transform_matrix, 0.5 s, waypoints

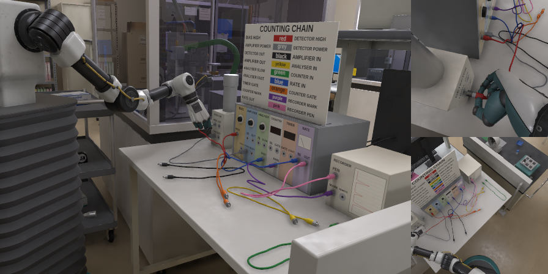R 625 -389 891, 60 2 -80, -54 -73 -42, 2, tips 17 34 106, 18 57 109, 7 45 63, -10 43 56, -22 42 51. Base. Camera -703 -1078 1266, 85 45 -27, 47 -88 3
matrix: 0.590 -0.536 0.604 0.625 -0.681 -0.732 0.017 -0.389 0.433 -0.421 -0.797 0.891; gripper: 0.002; thumb: 0.017 0.034 0.106; index: 0.018 0.057 0.109; middle: 0.007 0.045 0.063; ring: -0.010 0.043 0.056; little: -0.022 0.042 0.051
base: 0.000 0.000 0.000

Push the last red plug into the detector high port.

matrix: 0.590 -0.536 0.604 0.634 -0.682 -0.731 0.016 -0.394 0.433 -0.421 -0.797 0.892; gripper: 0.000; thumb: 0.019 0.050 0.099; index: 0.022 0.042 0.100; middle: 0.007 0.045 0.062; ring: -0.010 0.042 0.056
